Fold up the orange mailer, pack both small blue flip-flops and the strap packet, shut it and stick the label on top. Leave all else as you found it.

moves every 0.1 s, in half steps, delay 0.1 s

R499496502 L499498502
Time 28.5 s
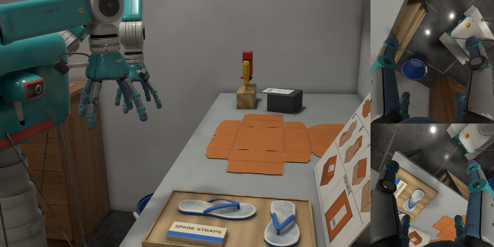C516 R460547448501600500537500593126t500427623i572500623m500572623r428500623e399504409 L461568548500600500463500407126t500573623i573500623m500427623r427500623e452470605

B502500504
B507500514
B514500530
B520502544
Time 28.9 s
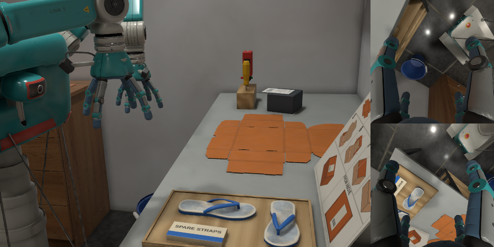C516 R464547449501600500535499594126t500427623i572500623m500572623r428500623e402504409 L462568550500600500466500406126t500573623i573500623m500427623r427500623e452470606

R503500503 L502498501 B525503555
B529505559
L499498502 B533507557
B534509552
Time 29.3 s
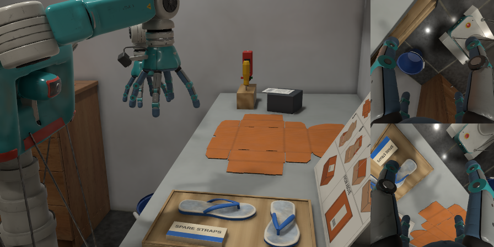C516 R486547465501600500518499598126t500427623i572500623m500572623r428500623e434504415 L466568564500600500483500402126t500573623i573500623m500427623r427500623e447470618

B534511549
B533513544
B529515537
B525517527
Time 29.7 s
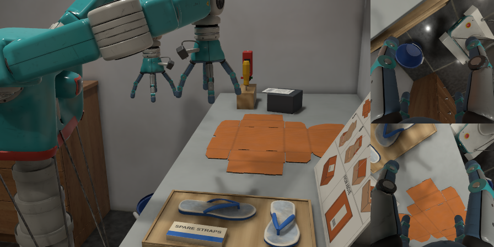C516 R514547491500600500494500600126t500427623i572500623m500572623r428500623e471504428 L471568582500600500506500400126t500573623i573500623m500427623r427500623e440470629

B520519514
B514520501
R495496496 L498496499 B507521487
hold
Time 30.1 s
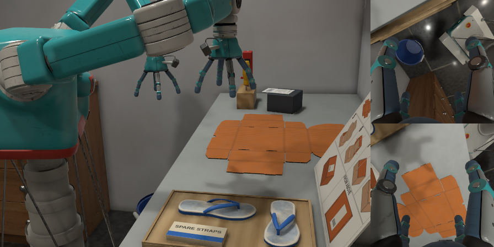C516 R523547501500600500487500599126t500427623i572500623m500572623r428500623e489504437 L474568589500600500514500401126t500573623i573500623m500427623r427500623e437470634

L497496497
R499498504
hold
hold
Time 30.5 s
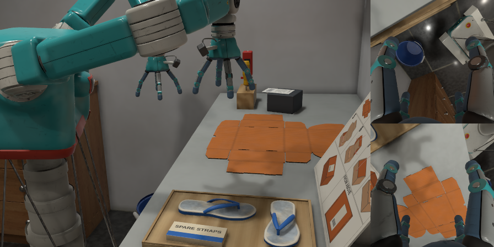C516 R522547498500600500489500599126t500427623i572500623m500572623r428500623e486504435 L475568587500600500512500401126t500573623i573500623m500427623r427500623e440470633

hold
hold
hold
R495528527511484496500t500504500i496500500m500496500r504500500 L519500509498540496500t500496500i496500500m500504500r504500500 B500500500
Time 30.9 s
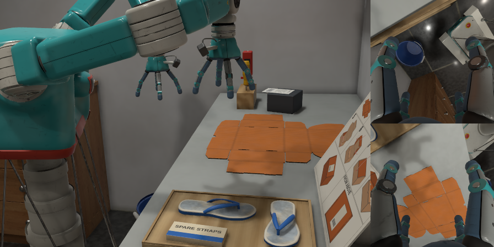C516 R522547498500600500489500599126t500427623i572500623m500572623r428500623e486504435 L475568587500600500512500401126t500573623i573500623m500427623r427500623e440470633

R491562556522468493500t500512500i488500500m500488500r512500500 L542502518498578493500t500488500i488500500m500512500r512500500e510548543
R487578560523464491500 L548504524498590493500t500488500i488500500m500512500r512500500e512554545
R495584549521470491500t500510499i490500499m500490499r510500499 L554506520498594493500t500490500i489500500m500511500r511500500e511542530
R494588540518474492500t500507499i490500499m500490499r510500499 L552504519498594493500t500493500i489500500m500511500r511500500e510534522
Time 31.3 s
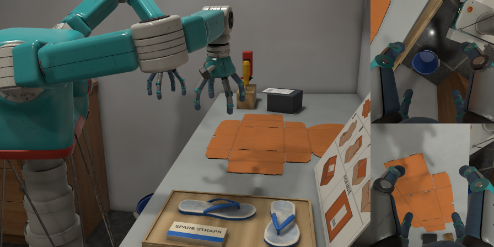C516 R520558508504599513470489595112t500437624i563500624m500563624r437500624e488512435 L481569590503600498467499406112t500563623i563500624m500437624r437500624e441478639

R491588540516476490500t500506500i489500500m500489500r511500500 L548502521498594490500t500495500i489500500m500511500r511500500e510536519
R491590540515476489500t500505500i488500500m500488500r512500500 L548506521499594489500t500495500i489500500m500511500r511500500e510534516
R495586533514480491500t500505500i487500500m500487500r513500500 L551508521501594490500t500495500i489500500m500511500r511500500e511530512
R494550519508488494500t500507500i488500500m500488500r512500500 L551508521502592489500t500493500i489500500m500511500r511500500
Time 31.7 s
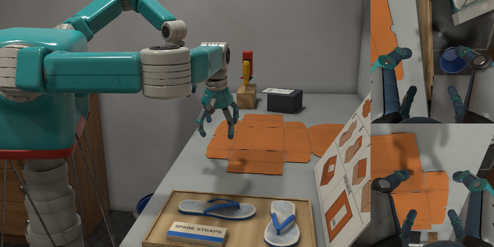C516 R520581518507596528450479584090t500446623i549500623m500549623r451500623e489525436 L495571595507600493409503459090t500554624i549500623m500451623r451500623e443485644

R496512507t500508500i488500500m500488500r512500500 L548508521502592486500t500492500i488500500m500512500r512500500
Rt500509500i488500500m500488500r512500500 L547508522502592486500t500491500i488500500m500512500r512500500
R499498502500500500500t500509500i488500500m500488500r512500500 L548510524503592484500t500491500i488500500m500512500r512500500e512532508
Rt500511500i490500500m500490500r510500500 L550510522504592483500t500490500i489500500m500511500r511500500e513530503
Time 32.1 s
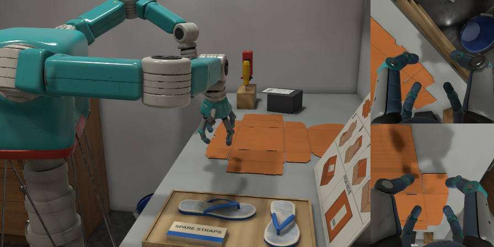C516 R519585520508595530447478582066t500455623i535500623m500535623r465500623e489530436 L506574600509599488404512527068t500545624i536500624m500464624r464500624e447493646

Rt500512500i495500500m500495500r505500500 L550510522504592483500t500488500i494500500m500506500r506500500e516532500
Rt500512500i496500500m500496500r504500500 L550512522506592481500t500487500i495500500m500505500r505500500e516534500
Rt500502500i495500499m500495499r505500499 L550512522507592480500t500497499i494500498m500506498r506500498e516536500
Rt500509497i482500494m500482494r518500494 L550512522507592480500t500490496i482500493m500518493r518500493e520538496
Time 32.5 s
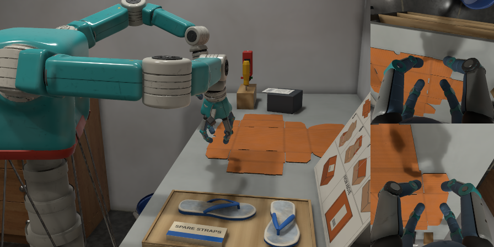C516 R519585520508595530447478582045t500469623i528500623m500528623r472500623e489530436 L518577605513598484446520582045t500531624i528500624m500472624r472500624e450500646

Rt500503500i499500500m500499500r501500500 L548512521508592478500t500496499i496500499m500504499r504500499e518536494
Rt500510497i490500496m500490496r510500496 L548512521510592477500t500489497i490500496m500510496r510500496
Rt500500502i508500503m500508503r492500503 L550512519510590477500t500500502i509500503m500491503r491500503
Ri507500502m500507502r493500502 L550514522510590477500
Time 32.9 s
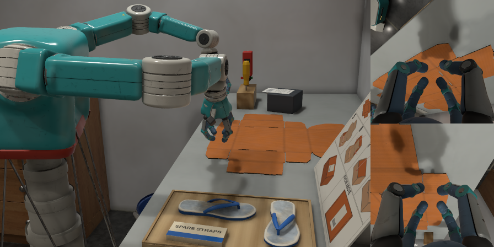C516 R519585520508595530447478582029t500475621i519500621m500519621r481500621e489530436 L529580610516597480514518597027t500523621i517500620m500483620r483500620e454509645

Rt500497502 L550516522511590475500t500504502e523538480
L550514522512590474500
R498496499 L547512519511584475500
L528508514506552484500
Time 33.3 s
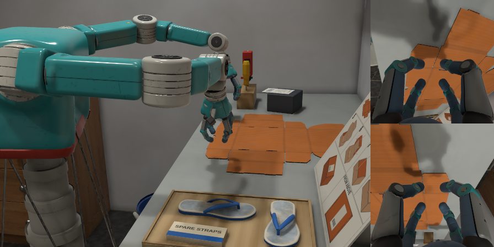C516 R519585520508595530447478582039t500473623i526500623m500526623r474500623e489529436 L539583614518596477568505573039t500526623i526500623m500474623r474500623e459518641

L509500505502518494500
hold
L498496499
hold
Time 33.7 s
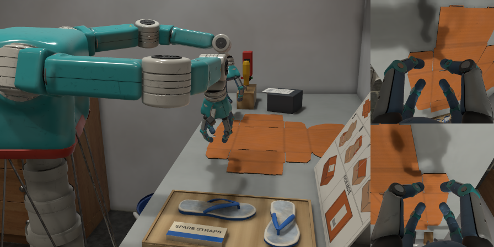C516 R519585520508595530447478582040t500473623i527500623m500527623r473500623e489529436 L543585615518595475584498555039t500527623i526500623m500474623r474500623e462522638

hold
L497494500
R497494500 L497492500
hold
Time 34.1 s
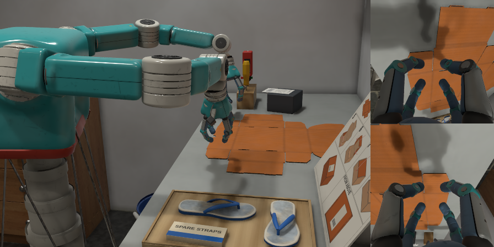C516 R519585520508595530447478582040t500473623i527500623m500527623r473500623e489529436 L543585616518595475584498555039t500527623i526500623m500474623r474500623e462522638

hold
hold
R498526499500498500500 L497526500
R498552499 L494554500500498500500
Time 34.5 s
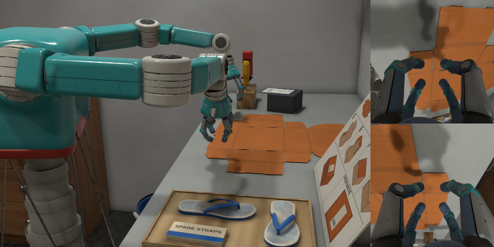C516 R519585520508595530447478582040t500473623i527500623m500527623r473500623e489529436 L543585616519595475583498555039t500527623i526500623m500474623r474500623e462521638

R498560499 L494562500
R498550499500498500500 L494552500e503524497
R497540500 L496540499
R499530502 L498528496
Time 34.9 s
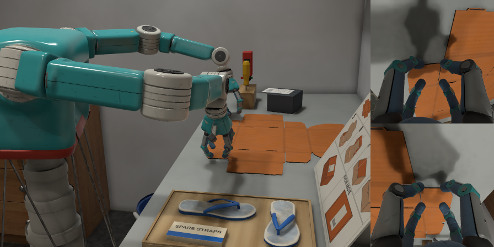C516 R519598520506595530446478581040t500473623i527500623m500527623r473500623e489536437 L542598616519595475583498556039t500527623i526500623m500474623r474500623e462528638

R500512500 L498512499
hold
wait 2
R493504508 L498500493i501500501
R493504515500502500500t500498501 L496500489
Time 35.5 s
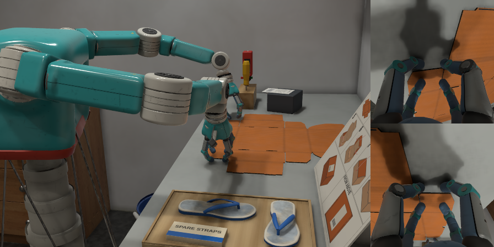C516 R520600520507595530445478581039t500474623i526500623m500527623r473500623e489538437 L541601615519595475583498556039t500527623i526500623m500474623r474500623e462530637

R494504519 L495500485i502500501
R499504520 L494500482
R500504518 L494500482
R500504516t500498501i501500501 L492500482i503500501
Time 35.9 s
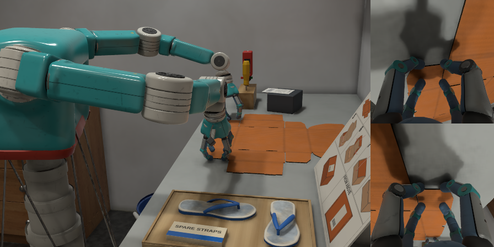C516 R519600523508595530446479582039t500474623i526500623m500527623r473500623e489539440 L541601613519595476583498556039t500527623i525500623m500474623r474500623e462529637

R493500508502498501500 L480498483
R483498501502496501500e498494490 L469496481497498500500
R474498493503496500500 L457498479497494500500
R471500488503494500500 L450500478497494500500i495500500
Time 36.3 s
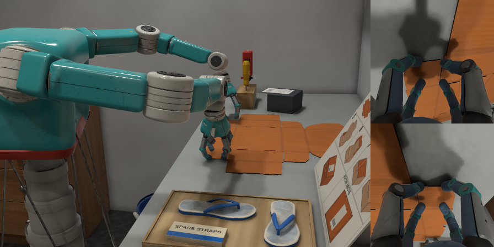C516 R518600524506595529445479581040t500473624i529500623m500527623r473500623e489538441 L538600611520595476583497556039t500527623i532500624m500474623r474500623e460527640

R468500485503494500500t500501500i497500500 L444500475496494502500i493500499e475474529
R466500484502494501500i496500500 L440502474496492502500i492500499
R463500481502492501500t500501499 L437502472496490502500i491500498
R462500483503492500500i495500499 L434500472496490502500i490500498
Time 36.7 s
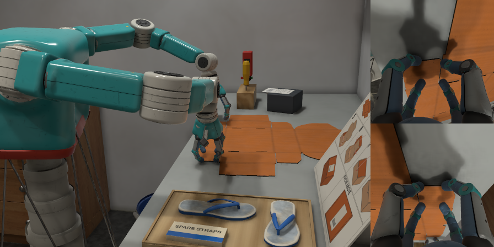C516 R512600520505595530441479578040t500473624i529500624m500527623r473500623e488537435 L527600607521595477580497560039t500527623i532500624m500474623r474500623e455521647

R462500483503492500500 L433500471497490503500i489500498
R459500480502492501500i494500499 L430500468496490502500i488500498
R459500483502492501500 L430500468497490500500
R461500484503492500500i493500499e494504489 L434500469497492500500i487500497e481482513
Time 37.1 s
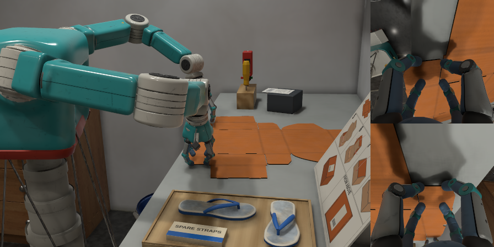C516 R504600515503595530436479574040t500473623i529500623m500527623r473500623e486537429 L514600603522595479575497566039t500527623i531500624m500474623r474500623e449517652

R463500484503492500500e491498477 L438498470496492502500e485484511
R465500485503492500500i492500498 L441498470496492502500i485500496
R468498488503494500500 L446498471496492502500i485500495
R471498491503494500500i491500498 L450496475496492499500i484500495
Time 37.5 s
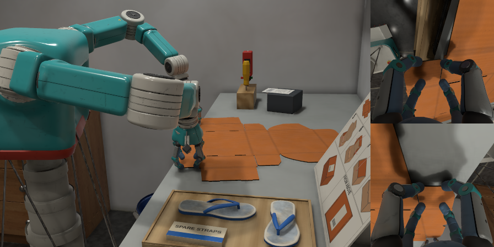C516 R497600510501595530431479569040t500473623i529500623m500527623r473500623e484536423 L501600599523595481571497570039t500527623i531500624m500474623r474500623e445514655

R475500492503496500500 L457496476496494499500
R477498493503496500500i490500498 L465496483497494500500i484500494
R485496487i490500498 L479492497i483500494
R496486480i490500498 L492484512
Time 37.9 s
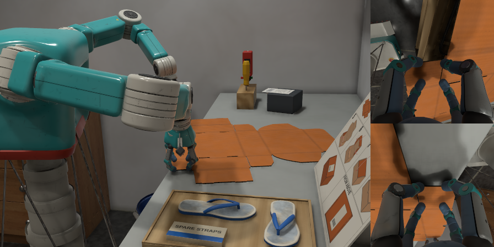C516 R492600507500595530428479566040t500473623i529500623m500527623r473500623e482536420 L492601596525595481568497573039t500527623i529500624m500474623r474500623e442514657

R502452483i491500498 L502452515
R512424489502502501500i498500500 L514426512i496500498
R539432504i505500501 L538432499i499500500
R560454513i507500501 L562454490i503500501e529480475
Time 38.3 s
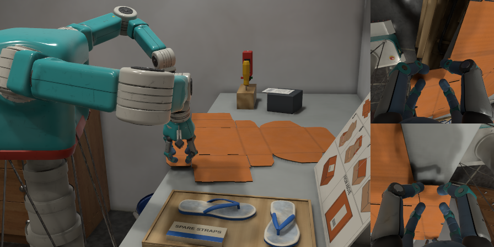C516 R493591503500595531428478566040t500473623i520500622m500527623r473500623e481530416 L492591598525595480568498574039t500527623i515500619m500474623r474500623e437509659

R546476511i506500501 L546478490i505500502
L514490496i506500502
Li507500502
Li506500502
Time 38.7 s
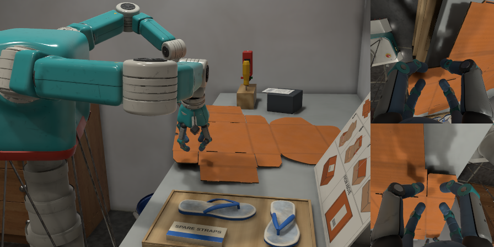C516 R502585505499595531428478566040t500473623i526500623m500527623r473500623e483528419 L501585597524595480568498574039t500527623i520500621m500474623r474500623e442506655

Li505500502
hold
L497500500
Li501500500
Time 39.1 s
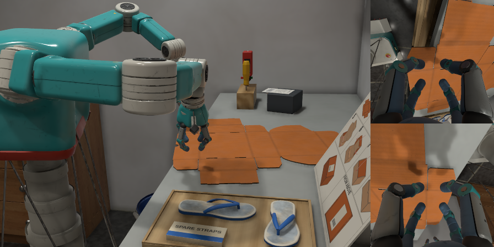C516 R501585505499595531428478566040t500473623i526500623m500527623r473500623e483528419 L501585597525595480567498574039t500527623i525500623m500474623r474500623e442506655

hold
hold
R488522495500502500500 L500522506494506513500
R479546490500506500500 L501548511489514525500
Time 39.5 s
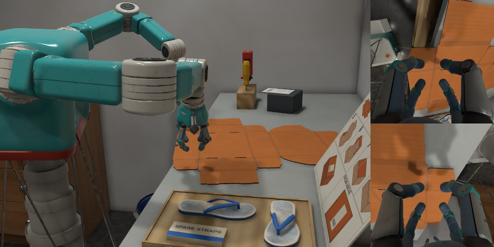C516 R501585505499595531428478566040t500473623i526500623m500527623r473500623e483528419 L501586597525595480567498574039t500527623i526500623m500474623r474500623e442506655

R476556487500508500500e491524489 L502558513488516529500
R478554489500506500500e492522493 L502554510489514528500
R484544497500504500500 L499544502493508518500
R493532505 L497532495496504507500
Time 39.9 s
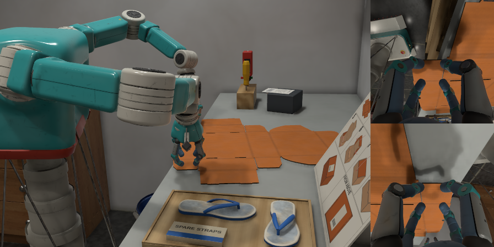C516 R498595503501595531431478569040t500473623i526500623m500527623r473500623e481533417 L501596599505596471573516567039t500527623i526500623m500474623r474500623e447515653

R498514511 L499514489
R497506516t500499501 L499500483
R497504519500500500500 L500496482
R498502517t500498502 L499496483
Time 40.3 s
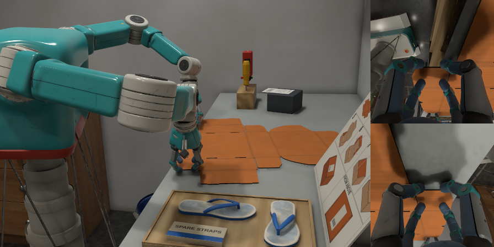C516 R497600505501595531432478570038t500475622i526500622m500527623r473500623e482535419 L501602597498595469573522564039t500526623i526500623m500474623r474500623e449519652

R494500513502498501500t500497502i501500501 L488494487500498500500
R488498511503494500500 L476492487500496500500t500501501
R482498511503492500500t500497501 L465492491497496500500
R479500509504494501500 L461494493497494500500
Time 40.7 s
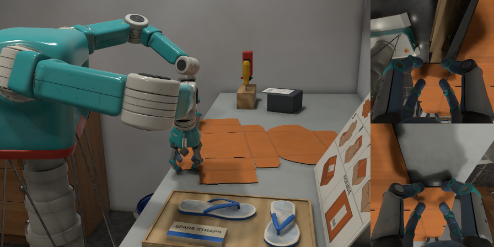C516 R496600506501595530431479569040t500473623i529500623m500527623r473500623e483535420 L499601596499595470572521566041t500528623i529500624m500474623r474500623e449517652

R481500507504494501500 L463496491497494500500i496500499
R483500504i496500500 L470494492497496500500
R488496492502498501500t500499500i495500500 L482492506t500498499i495500499
R494488482i494500500 L491486519500498500500t500497499i494500498
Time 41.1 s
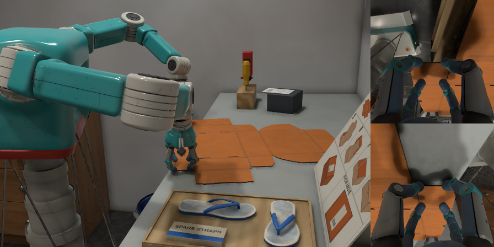C516 R493600507500595530428479566040t500472623i530500623m500527623r473500623e482535420 L492601596500595469570522569041t500529624i530500624m500474623r474500623e444516655

R503454481t500501500i496500500 L501454520i496500499e483474507
R512424489i500500499 L511424512t500499500i500500501e483460504
R539430504i501500500 L538432499t500501500i502500501
R562454514 L562456490t500501500
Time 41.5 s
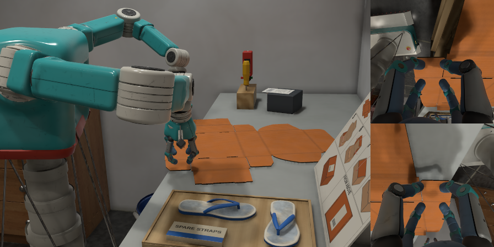C516 R494591503499595531428478566040t500473624i525500623m500527623r473500623e481530416 L492592599501595469569522569039t500526623i525500623m500474623r474500623e441511657

R548476512i501500500 L546478490
L514490496
R497494500501500498500
hold
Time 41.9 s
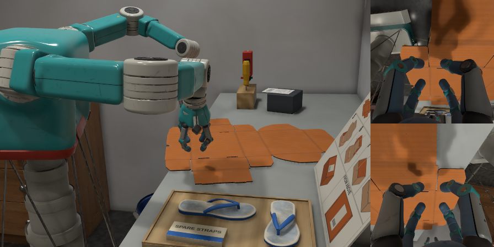C516 R502585505499595531428478566040t500473624i526500623m500527623r473500623e483528419 L501586597500595469569522569040t500527623i527500623m500474623r474500623e445510654

R505500504498500499500t500496500i504500500m500504500r496500500 L506498500t500504500i504500500m500495500r495500500
R525498529490500499500t500488500i513500500m500512500r488500500 L538496502501496493500t500507500i508500500m500492500r492500500
R545498558484500500500t500480500i520500500m500520500r480500500 L571494504501492487500i507500500
R557500571480500499500t500482500i519500500m500519500r481500500e537490609 L588492505500490484500t500504500e533506471
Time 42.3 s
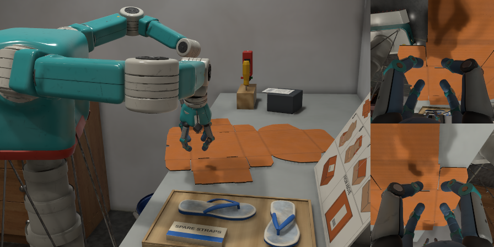C516 R505585508499596528428480566047t500469624i530500623m500530623r470500623e485527423 L504586597503595470569520570046t500530623i530500623m500470623r470500623e447511653

R559498570480500499500e531486617 L590492504502488483500e538502469
R556496570480502499500 L590488504502488483500
R556498570479502497500 L588492505503488484500
R557498568481500497500 L585492503503490484500
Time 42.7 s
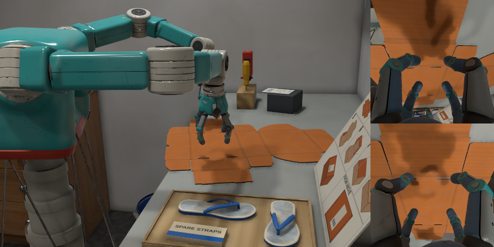C516 R517586523499599513428490569083t500452624i548500623m500548623r452500623e492526449 L525584598516594471564512576054t500534623i534500623m500466623r466500623e454513646

R554496563484500497500i501500500 L581490501503490484500
R534496540487502497500 L581490501502490486500e534514455
R512496516 L584492504502488483500
L561492503
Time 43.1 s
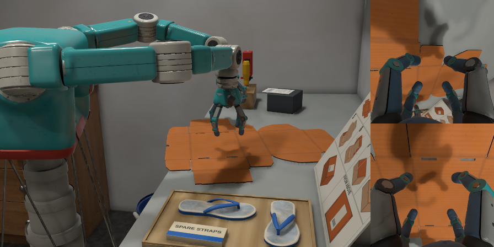C516 R527586536499600500428499570084t500451624i549500623m500549623r451500623e490526474 L544583599529592474559504580055t500534623i534500623m500466623r466500623e462517637

L524496500
R499496502 L503496500500498497500
L497496500
hold
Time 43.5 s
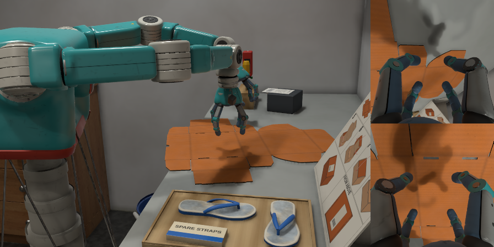C516 R528586536500600500428500570084t500451624i549500623m500549623r451500623e490526475 L552583600534591476556501583055t500534623i534500623m500466623r466500623e465519632

hold
hold
hold
L498496499
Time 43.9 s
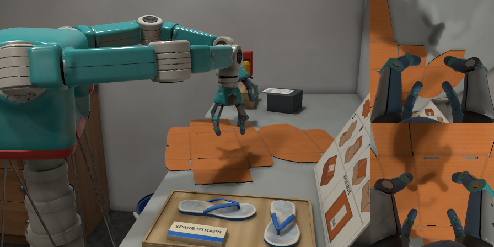C516 R528586536500600500428500570084t500451624i549500623m500549623r451500623e490526475 L552583600535591476556500583055t500534623i534500623m500466623r466500623e465519632

hold
hold
R497528497 L500522500
R497556497500498500500 L500550500
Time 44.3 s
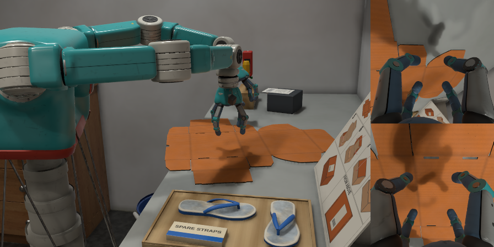C516 R528586536500600500428500570084t500451624i549500623m500549623r451500623e490526475 L552583600535591476556500583055t500534623i534500623m500466623r466500623e465519632

R498564499 L500562500
R498556499 L498556499
R498546499 L498544496e505524488
R498536499 L499534492
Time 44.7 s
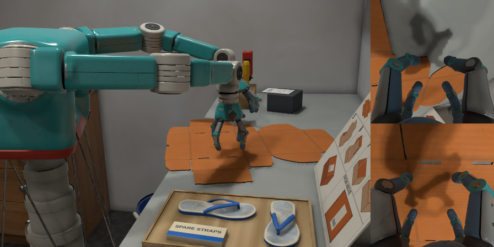C516 R528599536500600500428500569084t500451624i549500623m500549623r451500623e489533476 L552595600535591476556500583055t500534623i534500623m500466623r466500623e466526631

R498522499 L499516489
L499506486
L502498483
Rr499500501 L500496484
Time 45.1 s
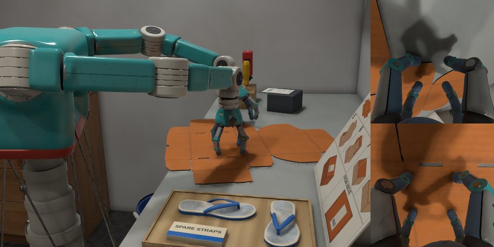C516 R528602536500600501428499569084t500451624i549500623m500549623r451500623e488535476 L552599597535591476556500583055t500534623i533500623m500466623r466500623e467528629

Rt500500499m500501501 L500496484i501500500
Ri500500501 L499494483
L499488480
Rr498500501 L497484479i497500499
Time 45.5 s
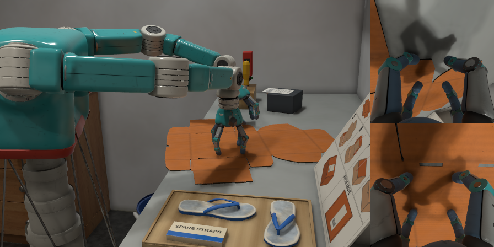C516 R528602536500600501428499569084t500451623i550500622m500549623r452500623e488535476 L552599596535591477556499583055t500534623i537500624m500466623r466500623e468528628

L499478480493498502500i494500499
L500474479489498501500i491500499
L500472476486500501500i488500499
Rr497500501 L499472470486500501500i486500498
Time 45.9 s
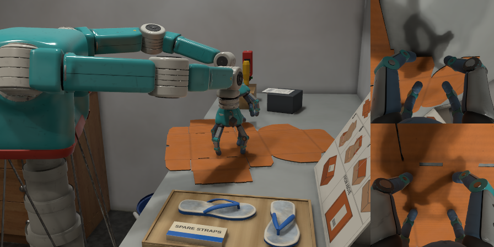C516 R528602536500600501428499569084t500451623i550500623m500549623r452500623e488535476 L552596595535591476556500583055t500534623i543500624m500466623r466500623e467526629

Ri499500502m500501502 L499474467486498501500i485500498
Ri498500502 L501476472489500501500i486500498
L504478520504506498500i499500500
Ri497500501m500502501r496500501 L504490551515514498500i504500501e496488507
